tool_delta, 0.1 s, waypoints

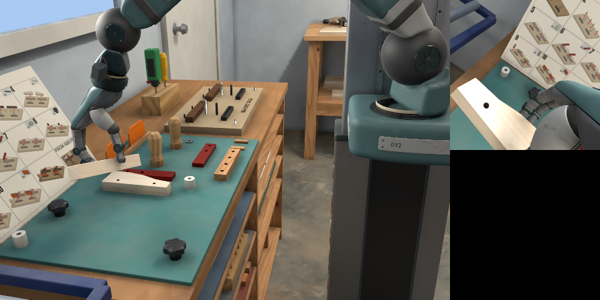R -233 328 741, 29 93 -24, -90 35 27, 47, tips 15 15 124, 24 76 125, 7 78 125. Base. Camera 1284, -1 39 92, 100 3 0

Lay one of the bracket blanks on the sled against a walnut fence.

R501503500491487478485t502528494i498487497m499486496 B500500500
